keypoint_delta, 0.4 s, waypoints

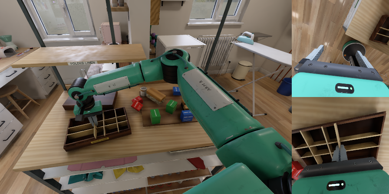R -255 486 386, 0 100 0, -95 0 -31, 3. L -579 279 169, 0 100 0, 92 0 38, 110. Base. Head -23 39. Camera 546, 0 63 77, 100 0 0

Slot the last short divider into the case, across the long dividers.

R500510500496501498505501501 L500500500501499500501499500 B500500500
